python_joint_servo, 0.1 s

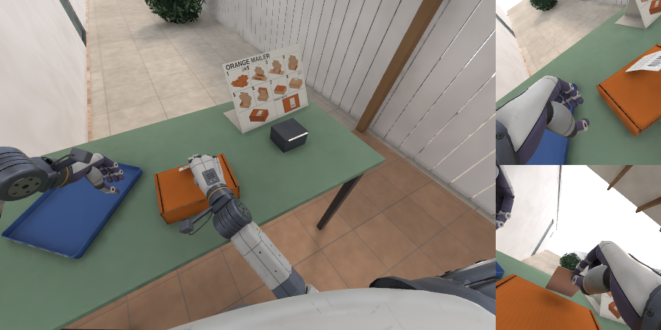R joints -2 -4 -34 112 -41 -24 39, 536 56 947, 77 31 -56, 56 10 83, 0, tips 16 42 123, 16 54 124, 6 44 67, -10 42 59, -21 40 54. L joints 60 72 -68 120 60 -56 57, 515 263 953, -3 -25 -97, -100 0 3, 30, tips 15 -24 124, 21 -69 125, 4 -69 125, -13 -70 121, -27 -72 109. Torso joints 703. Base. Head -13 50. Camera 125 -18 1410, 62 -15 -77, -23 -97 0
right.servo_j([-0.033, -0.067, -0.587, 1.952, -0.722, -0.411, 0.687])
right.gripper.move(0.000)
right.move_thumb(0.016, 0.042, 0.123)
right.move_index(0.016, 0.054, 0.124)
right.move_middle(0.006, 0.044, 0.067)
right.move_ring(-0.010, 0.042, 0.059)
right.move_little(-0.021, 0.040, 0.054)
left.servo_j([1.055, 1.256, -1.181, 2.089, 1.045, -0.984, 0.997])
left.gripper.move(0.030)
left.move_thumb(0.015, -0.024, 0.124)
left.move_index(0.021, -0.069, 0.125)
left.move_middle(0.004, -0.069, 0.125)
left.move_ring(-0.013, -0.070, 0.121)
left.move_little(-0.027, -0.072, 0.109)
torso.move(0.703)
base.move(0.000, 0.000, 0.000)
head.move(-0.232, 0.876)

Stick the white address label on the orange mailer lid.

right.servo_j([-0.092, -0.066, -0.568, 1.916, -0.872, -0.314, 0.822])
right.move_thumb(0.016, 0.044, 0.123)
right.move_index(0.017, 0.051, 0.123)
right.move_ring(-0.010, 0.041, 0.060)
left.servo_j([1.083, 1.118, -1.192, 2.027, 1.002, -1.063, 1.042])
left.gripper.move(0.024)
left.move_thumb(0.015, -0.027, 0.124)
left.move_index(0.021, -0.067, 0.125)
left.move_middle(0.004, -0.066, 0.125)
left.move_ring(-0.013, -0.068, 0.121)
left.move_little(-0.027, -0.070, 0.109)
